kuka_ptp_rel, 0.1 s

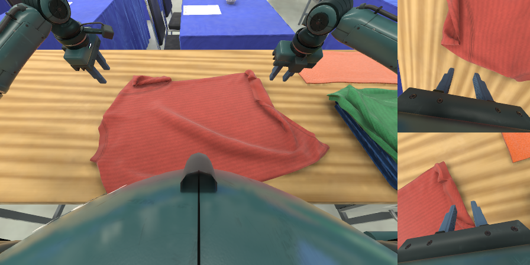R joints 82 50 -76 92 73 -83 45, 568 -269 894, 33 1 -94, -7 -100 -4, 34. L joints 67 46 -48 86 63 -98 -62, 571 315 904, 27 0 -96, -96 1 -27, 45. Torso joints 297. Base. Head 0 54. Camera 102 0 1215, 59 0 -81, 0 -100 0

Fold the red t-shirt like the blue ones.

R: PTP_REL {A1 -0.13, A2 -2.53, A3 -0.30, A4 -2.27, A5 -1.02, A6 1.04, A7 -1.66}
R: GRIP(31.8)
L: PTP_REL {A1 0.57, A2 -1.99, A3 -0.70, A4 -1.94, A5 -0.78, A6 0.03, A7 0.34}
